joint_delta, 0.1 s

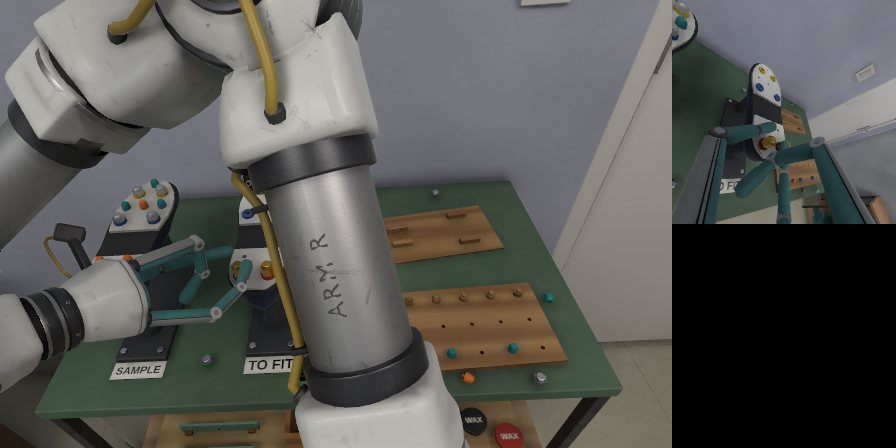R joints 162 -5 -101 119 -82 113 33, 464 -28 209, 73 -56 -39, -44 -83 35, 43, tips 0 -20 200, -38 -22 122, -17 10 199. Torso joints 128. Base. Camera 87 -177 590, 74 3 -67, -2 -100 -6

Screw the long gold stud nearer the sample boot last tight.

R499508504499502498488497t500501500i516509531m500500500 B500500500
